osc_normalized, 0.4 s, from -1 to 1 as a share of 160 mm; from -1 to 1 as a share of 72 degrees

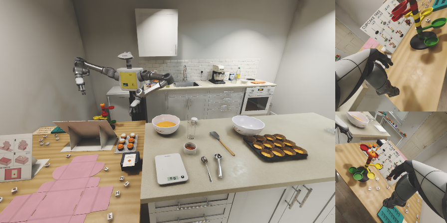R 582 -289 379, 0 0 -100, 82 57 0, 74, tips 11 6 134, 26 95 135, 7 96 135, -11 44 71. L 550 213 153, 0 0 -100, -94 34 0, 73, tips 11 -6 134, 26 -95 135, 7 -95 135, -11 -44 71. Base. Camera 1821 785 779, -90 -15 -41, -16 99 -1

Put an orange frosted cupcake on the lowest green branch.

[-0.004, 0.000, 0.002, 0.000, 0.000, 0.000, -0.42, 0.000, 0.000, 0.000, 0.000, 0.000, 0.000, 0.000, 0.000, 0.000, 0.000, 0.000, 0.000, -0.003, 0.000, 0.002, 0.000, 0.000, 0.000, -0.41, 0.000, 0.000, 0.000, 0.000, 0.000, 0.000, 0.000, 0.000, 0.000, 0.000, 0.000, 0.000, 0.154, 0.366, -0.141]
